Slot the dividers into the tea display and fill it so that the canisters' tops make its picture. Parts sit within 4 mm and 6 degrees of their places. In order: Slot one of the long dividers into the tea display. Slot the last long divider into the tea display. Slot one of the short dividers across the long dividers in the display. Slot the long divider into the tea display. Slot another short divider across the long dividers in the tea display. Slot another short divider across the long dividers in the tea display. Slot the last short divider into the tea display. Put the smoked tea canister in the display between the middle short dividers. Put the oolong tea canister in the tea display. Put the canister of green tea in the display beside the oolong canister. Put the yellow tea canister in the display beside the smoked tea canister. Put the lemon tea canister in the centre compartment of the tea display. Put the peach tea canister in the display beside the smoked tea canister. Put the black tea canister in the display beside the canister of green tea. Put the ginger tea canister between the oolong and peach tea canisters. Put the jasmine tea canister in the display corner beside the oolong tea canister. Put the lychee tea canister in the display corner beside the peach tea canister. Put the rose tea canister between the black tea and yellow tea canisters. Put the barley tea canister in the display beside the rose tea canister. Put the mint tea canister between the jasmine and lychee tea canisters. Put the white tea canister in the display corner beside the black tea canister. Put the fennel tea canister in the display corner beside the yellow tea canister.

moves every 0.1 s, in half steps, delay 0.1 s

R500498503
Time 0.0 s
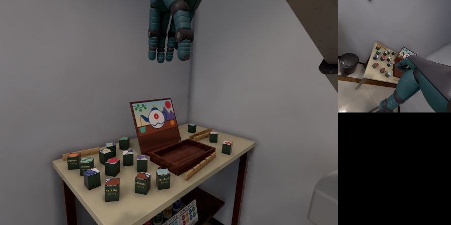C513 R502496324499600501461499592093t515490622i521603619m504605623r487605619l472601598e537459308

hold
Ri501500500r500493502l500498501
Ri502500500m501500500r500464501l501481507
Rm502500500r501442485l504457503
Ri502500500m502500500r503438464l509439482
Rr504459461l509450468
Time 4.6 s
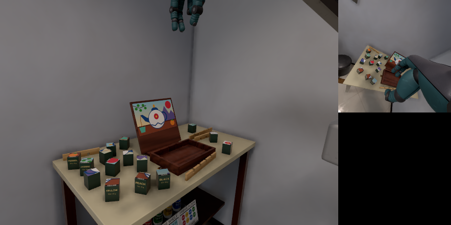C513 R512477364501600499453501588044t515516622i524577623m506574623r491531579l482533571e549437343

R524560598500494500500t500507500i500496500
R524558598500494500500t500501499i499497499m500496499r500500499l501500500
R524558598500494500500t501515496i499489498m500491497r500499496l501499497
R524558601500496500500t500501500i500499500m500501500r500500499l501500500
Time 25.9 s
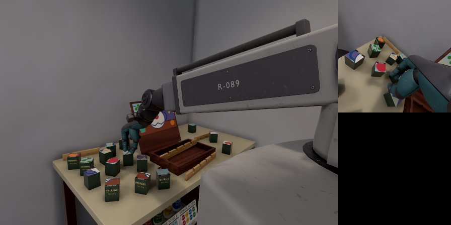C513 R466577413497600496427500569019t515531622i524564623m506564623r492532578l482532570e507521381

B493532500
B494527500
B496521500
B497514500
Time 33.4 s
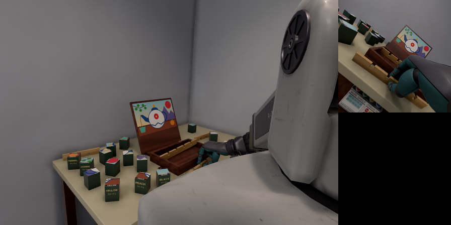C513 R543597428468591525428459556010t515534622i524560622m506558623r492532578l482532570e576550382

Rt501512496i499496499
Rr500499496l502499496
Rm499494497r500499496l502499496
Rr500499496
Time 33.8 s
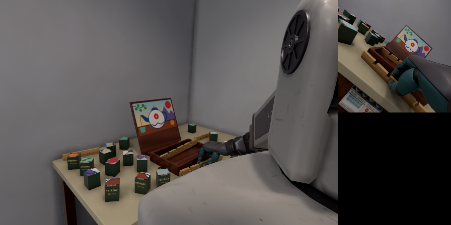C513 R543597428468591525428459556005t516538621i523561622m507556623r492531574l483531566e576550382

Rr500499496l501499496
R500498500t500514494i500495499m499493497r500499496l500500497
R500492500t500515494r500499496l500500497
R500480503r500499496l500500498
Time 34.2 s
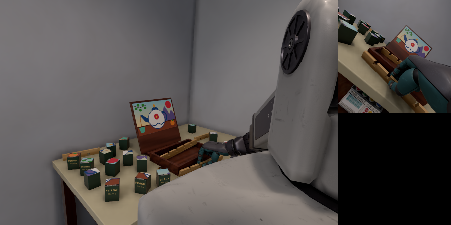C513 R543597428468591525428459556005t516538621i523560622m506555622r492529570l484530561e576550382

R500462503m500492497r500499496l500500498
R496446505
R489434512497496498500r500500496l501501499
R478438526494492495500
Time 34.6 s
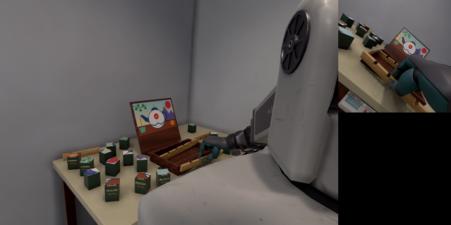C513 R543589428468591525428459556005t516538621i524560622m506556623r492528567l483530558e576544381

R463460550489488494500
R449482564486486492500
R451498566486486489500
R456504555489488492500
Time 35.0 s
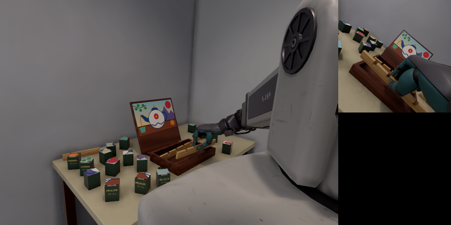C513 R536580436470594516422467553005t516538621i524560622m506556623r493529565l484531557e570534394

R469508542492492494500
R477510528496494495500
R490510513
R498508503
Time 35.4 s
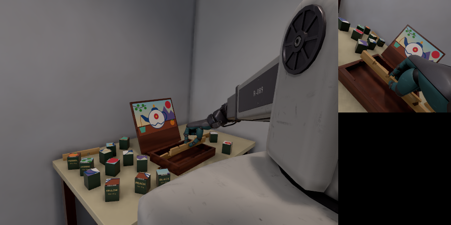C513 R529582445475597507417475549005t516538621i524560622m506556623r493529565l484531557e564533407

R500506500
R500504500
hold
hold
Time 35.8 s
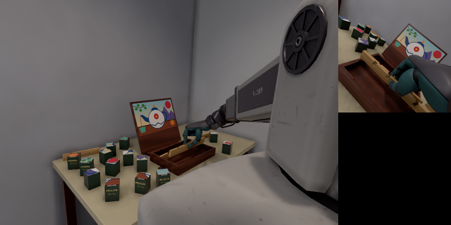C513 R528583446475597508417475549005t516538621i524560622m506556623r493529565l484531557e563534408

R499502502
hold
hold
Rt499514494i499495498r499500498l500501500
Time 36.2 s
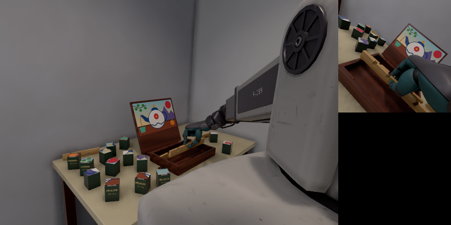C513 R528583446475597508417475549005t516538621i524560622m506556623r493529565l484531557e563535408

R502502501498502499500
R500510503495506496500
R498514503494506495500
R499514502496504495500
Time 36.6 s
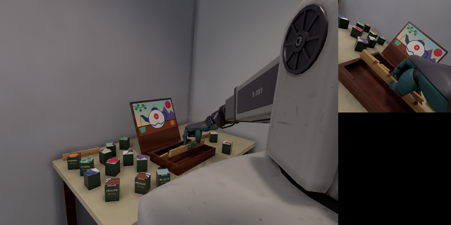C513 R528585446477597506418477552005t516538621i523560622m506556623r492529564l483531556e563535408

R499510502
R499506502
hold
R502502501
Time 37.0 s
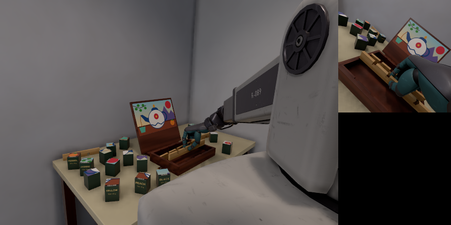C513 R528587446479598506418479553005t516538621i523560622m506556623r492529564l483532556e562536408

R503504500
R505504504
R504504505
R501506506
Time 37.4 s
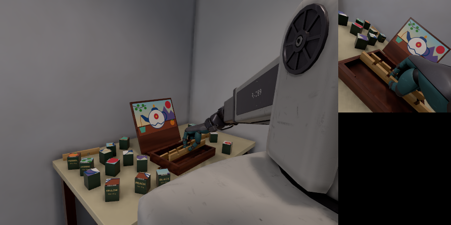C513 R529587446479598506418479553005t516538621i523560622m506556623r492529564l483532556e562537408

R499506502501500498500
R499504502
hold
R500502500
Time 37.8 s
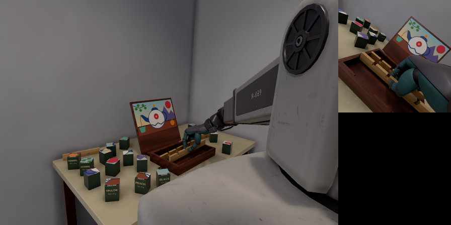C513 R529588446479598507418479553005t516538621i523560622m506556623r492529564l483532556e562537408

R501502498501498498500
R498506499501500498500
R496506499
R496506499
hold
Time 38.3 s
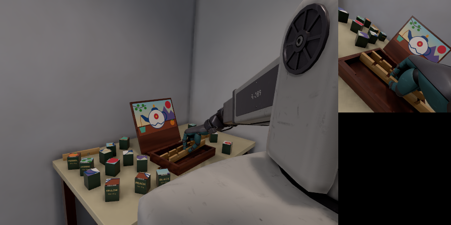C513 R529589446480598507417479552005t515538621i523560622m506556623r492529564l483532556e561538408

hold
hold
R503496502
R505490506
R505480506496500502500
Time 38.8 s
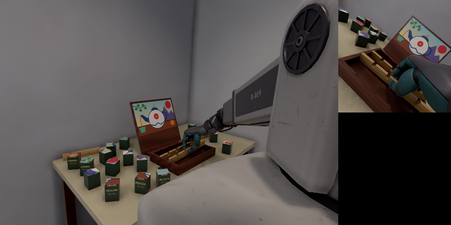C513 R529589446480598507417479552005t515538621i523560622m506556623r492529564l483532556e561538407

R502474504493502502500
R498482499493502502500
R495494494
R495500496497500500500
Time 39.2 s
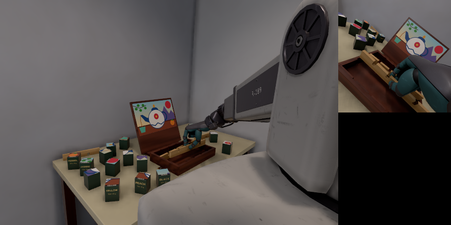C513 R529585446479598504418480554005t515538621i523560622m506556623r492529564l483532556e562534409

R497502498
hold
hold
hold
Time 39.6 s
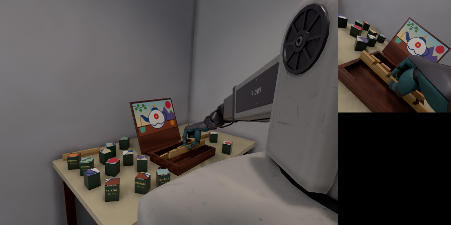C513 R528585445479598503418481554005t515538621i523560622m506556623r492529564l483532556e562534408

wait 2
R499500502506502495500
R499500502512502491500
R499504502510502493500i499495499m499491495l501499501
R499508502
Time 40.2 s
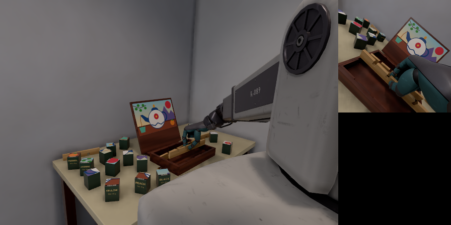C513 R528585446483598508418481554005t515538621i523560622m506556623r492529564l483532556e560534406

R499508502
R498504503
R500502500
R502502497
